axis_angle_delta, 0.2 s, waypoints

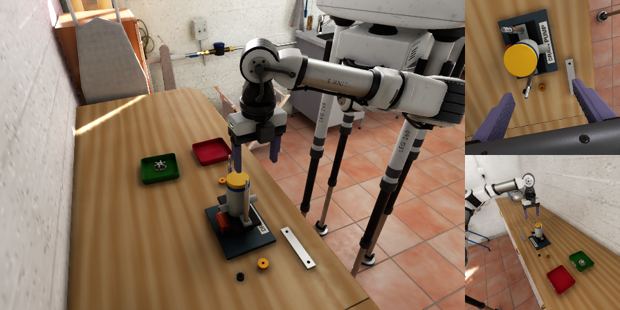R 724 -12 1171, 0 0 -100, -92 39 0, 78. Base. Camera 1114 306 1561, -57 -57 -60, -70 72 -2

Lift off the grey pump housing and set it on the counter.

position: 1.1 -3.6 -2.0; rotation: -0.42 -0.90 0.12 0.2
base: 0.0 0.0 0.0
